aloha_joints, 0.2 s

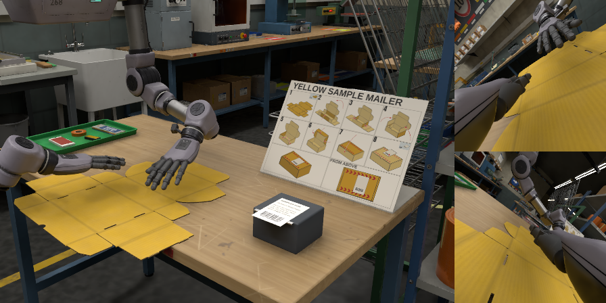R joints -23 14 88 -100 70 72, 245 -115 828, 7 39 -92, 17 90 40, 28, tips 55 104 75, 30 140 101, 5 154 102, -20 145 98, -44 122 85. L joints -1 1 77 -129 70 89, 390 47 818, 5 -19 -98, -25 95 -20, 29, tips 56 -104 74, 30 -143 97, 5 -153 102, -20 -144 98, -44 -122 86. Torso joints 567. Base. Camera 1286 -744 1342, -62 71 -33, 75 66 0
[-0.018, 0.009, 1.350, -2.256, 1.222, 1.554, 0.30, 0.056, -0.104, 0.074, 0.030, -0.143, 0.097, 0.005, -0.153, 0.102, -0.020, -0.144, 0.098, -0.044, -0.122, 0.086, -0.406, 0.237, 1.540, -1.746, 1.215, 1.258, 0.29, 0.055, 0.104, 0.075, 0.030, 0.140, 0.101, 0.005, 0.154, 0.102, -0.020, 0.145, 0.098, -0.044, 0.122, 0.085, 0.567, 0.000, 0.000, 0.000]

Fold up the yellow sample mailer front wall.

[-0.070, -0.051, 1.385, -2.314, 1.262, 1.500, 0.30, 0.056, -0.104, 0.074, 0.030, -0.142, 0.098, 0.005, -0.153, 0.102, -0.020, -0.144, 0.098, -0.044, -0.122, 0.086, -0.338, 0.337, 1.446, -1.607, 1.241, 1.218, 0.28, 0.056, 0.104, 0.075, 0.030, 0.141, 0.099, 0.005, 0.153, 0.102, -0.020, 0.144, 0.098, -0.044, 0.122, 0.086, 0.567, 0.000, 0.000, 0.000]
